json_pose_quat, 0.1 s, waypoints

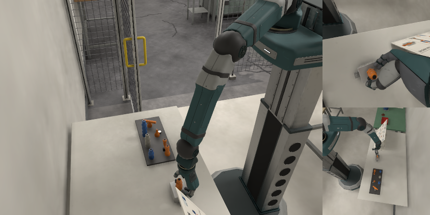R 496 237 841, 32 -51 -80, -42 68 -60, 50, tips 15 14 124, 21 79 125, 4 80 126. Camera 707 887 1740, -16 -78 -60, -98 22 -2
{"arm": {"position": [0.496, 0.237, 0.841], "rotation": [0.088, -0.258, 0.913, -0.305], "gripper": 0.050, "thumb": [0.015, 0.014, 0.124], "index": [0.021, 0.079, 0.125], "middle": [0.004, 0.080, 0.126]}}

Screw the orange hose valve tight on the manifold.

{"arm": {"position": [0.493, 0.232, 0.842], "rotation": [0.182, -0.537, 0.781, -0.261], "gripper": 0.051, "index": [0.021, 0.080, 0.125]}}
